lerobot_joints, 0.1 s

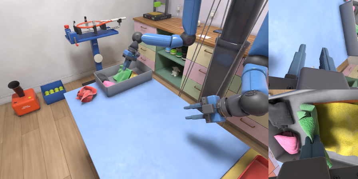R joints 40 -12 109 20 -74 49, 411 -396 89, 51 0 -86, -86 0 -51, 4. L joints 22 -8 106 52 -93 -32, 437 170 147, 32 -72 -61, -40 -69 60, 30. Torso joints 777. Base. Camera 850 402 607, -42 -66 -62, -83 56 -3
{"right_j1.pos": 39.8, "right_j2.pos": -11.7, "right_j3.pos": 108.9, "right_j4.pos": 20.0, "right_j5.pos": -73.7, "right_j6.pos": 48.7, "right_grip.pos": 5, "left_j1.pos": 22.0, "left_j2.pos": -7.7, "left_j3.pos": 105.8, "left_j4.pos": 52.2, "left_j5.pos": -93.3, "left_j6.pos": -32.4, "left_grip.pos": 32, "t1.pos": 777.0, "forward.pos": 0.0, "left.pos": 0.0, "turn_left.pos": 0.0}

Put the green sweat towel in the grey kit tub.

{"right_j1.pos": 39.5, "right_j2.pos": -11.9, "right_j3.pos": 108.9, "right_j4.pos": 18.0, "right_j5.pos": -74.9, "right_j6.pos": 49.2, "right_grip.pos": 7, "left_j1.pos": 22.0, "left_j2.pos": -7.7, "left_j3.pos": 105.8, "left_j4.pos": 52.2, "left_j5.pos": -93.3, "left_j6.pos": -32.4, "left_grip.pos": 32, "t1.pos": 777.0, "forward.pos": 0.0, "left.pos": 0.0, "turn_left.pos": 0.0}
